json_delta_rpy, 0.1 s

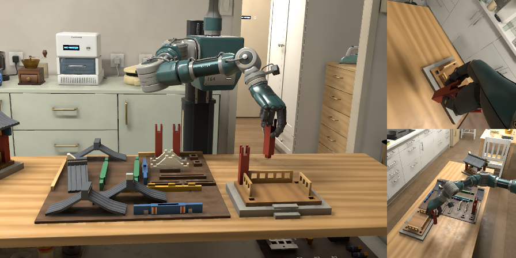R 654 -37 161, 0 -2 -100, 96 30 -1, 19, tips 16 29 124, 24 63 125, 6 63 125, -11 43 56, -22 42 51. Base. Camera 1736 -652 480, -92 32 -25, 32 95 3

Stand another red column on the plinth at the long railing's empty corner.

{"arm": {"position": {"x": 12.8, "y": 7.6, "z": -1.0}, "rotation": {"roll": -0.1, "pitch": -0.1, "yaw": -3.9}, "grip": 0.05, "index": {"index_x": -0.4, "index_y": -1.0, "index_z": -0.3}, "middle": {"middle_x": 0.3, "middle_y": 1.3, "middle_z": 0.5}}}
